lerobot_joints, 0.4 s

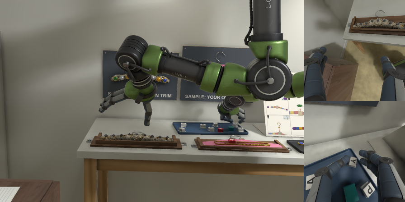R joints -5 -8 83 -42 -35 158, 489 -337 38, 20 -78 -59, -85 -44 29, 22, tips 0 -20 145, 12 19 147, -12 20 147. L joints 39 -14 118 36 -112 15, 415 338 169, 65 -2 -76, -45 -82 -36, 126, tips 0 75 145, 12 -74 147, -12 -74 147. Torso joints 773. Base. Camera -402 922 422, 75 -63 -20, -64 -77 4
{"right_j1.pos": -5.2, "right_j2.pos": -8.1, "right_j3.pos": 82.5, "right_j4.pos": -41.6, "right_j5.pos": -35.3, "right_j6.pos": 157.5, "right_grip.pos": 18, "right_thumb_x.pos": 0.0, "right_thumb_y.pos": -20.0, "right_thumb_z.pos": 145.1, "right_index_x.pos": 11.5, "right_index_y.pos": 19.3, "right_index_z.pos": 146.7, "right_middle_x.pos": -11.5, "right_middle_y.pos": 19.6, "right_middle_z.pos": 146.9, "left_j1.pos": 39.2, "left_j2.pos": -14.3, "left_j3.pos": 117.6, "left_j4.pos": 36.3, "left_j5.pos": -111.6, "left_j6.pos": 14.5, "left_grip.pos": 100, "left_thumb_x.pos": 0.0, "left_thumb_y.pos": 75.2, "left_thumb_z.pos": 145.4, "left_index_x.pos": 11.5, "left_index_y.pos": -74.1, "left_index_z.pos": 146.5, "left_middle_x.pos": -11.5, "left_middle_y.pos": -74.1, "left_middle_z.pos": 146.5, "t1.pos": 773.0, "forward.pos": 0.0, "left.pos": 0.0, "turn_left.pos": 0.0}

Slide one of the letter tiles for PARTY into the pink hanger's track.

{"right_j1.pos": -5.2, "right_j2.pos": -7.5, "right_j3.pos": 79.9, "right_j4.pos": -43.4, "right_j5.pos": -33.8, "right_j6.pos": 159.8, "right_grip.pos": 18, "right_thumb_x.pos": 0.0, "right_thumb_y.pos": -19.1, "right_thumb_z.pos": 145.0, "right_index_x.pos": 11.5, "right_index_y.pos": 19.6, "right_index_z.pos": 146.8, "right_middle_x.pos": -11.5, "right_middle_y.pos": 19.0, "right_middle_z.pos": 147.0, "left_j1.pos": 39.2, "left_j2.pos": -14.3, "left_j3.pos": 117.7, "left_j4.pos": 36.3, "left_j5.pos": -111.6, "left_j6.pos": 14.5, "left_grip.pos": 100, "left_thumb_x.pos": 0.0, "left_thumb_y.pos": 75.2, "left_thumb_z.pos": 145.4, "left_index_x.pos": 11.5, "left_index_y.pos": -74.1, "left_index_z.pos": 146.5, "left_middle_x.pos": -11.5, "left_middle_y.pos": -74.1, "left_middle_z.pos": 146.5, "t1.pos": 773.1, "forward.pos": 0.1, "left.pos": 0.0, "turn_left.pos": 0.0}
